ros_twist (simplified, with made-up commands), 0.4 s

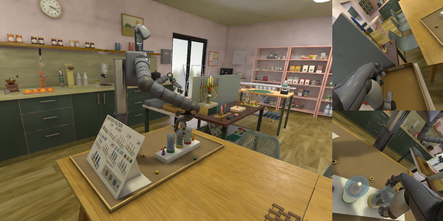R 315 -486 906, 1 0 -100, -39 92 0, 58, tips 15 10 124, 24 83 126, 6 83 126, -10 41 65, -22 40 57. L 460 320 1018, 0 0 -100, -86 51 0, 28, tips 16 -17 107, 16 -77 108, 6 -44 74, -10 -40 66, -21 -39 59. Base. Camera 55 -1550 1361, 14 95 -27, 99 -14 3

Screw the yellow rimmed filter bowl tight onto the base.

right_twist: {linear: {x: 0.002, y: 0.000, z: 0.001}, angular: {x: -0.01, y: 0.02, z: 1.17}}
right_gripper: {position: 0.046}
right_thumb: {thumb_x: 0.003, thumb_y: 0.016, thumb_z: 0.000}
right_index: {index_x: 0.000, index_y: -0.018, index_z: 0.000}
right_middle: {middle_x: 0.000, middle_y: -0.021, middle_z: 0.000}
right_ring: {ring_x: 0.000, ring_y: 0.000, ring_z: 0.000}
right_little: {little_x: 0.000, little_y: -0.001, little_z: 0.003}
left_twist: {linear: {x: 0.000, y: 0.000, z: 0.000}, angular: {x: 0.00, y: 0.00, z: 0.00}}
left_gripper: {position: 0.028}
left_thumb: {thumb_x: 0.000, thumb_y: 0.000, thumb_z: 0.000}
left_index: {index_x: 0.000, index_y: 0.000, index_z: 0.000}
left_middle: {middle_x: 0.000, middle_y: 0.000, middle_z: 0.000}
left_ring: {ring_x: 0.000, ring_y: 0.000, ring_z: 0.000}
left_little: {little_x: 0.000, little_y: 0.000, little_z: 0.000}
cmd_vel: {linear: {x: 0.000, y: 0.000}, angular: {z: 0.000}}
